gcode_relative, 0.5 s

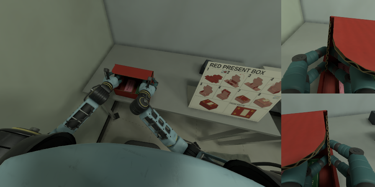R 493 -1 924, 92 -19 -34, -22 -97 -6, 0, tips 19 -6 131, 19 7 130, -19 8 130, -19 -4 130. L 519 219 923, 94 -5 -34, -3 -100 6, 0, tips 18 6 129, 19 -7 130, -19 -9 131, -19 3 130. Base. Head 8 58. Camera 121 11 1372, 53 7 -85, 14 -99 0

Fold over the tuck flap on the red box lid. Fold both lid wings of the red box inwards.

T1 G91 G1 X-9.7 Y-2.7 Z-19.5 A-4.3 B-10.2 C4.3 S0.0
T1 M100 (thumb) 0.0 -24.7 14.0
T1 M100 (index) 0.0 36.2 28.0
T1 M100 (middle) 0.0 35.8 26.8
T1 M100 (ring) 0.0 -31.3 21.2
T2 G91 G1 X-9.8 Y4.3 Z-19.3 A1.9 B-10.9 C-3.8 S0.0
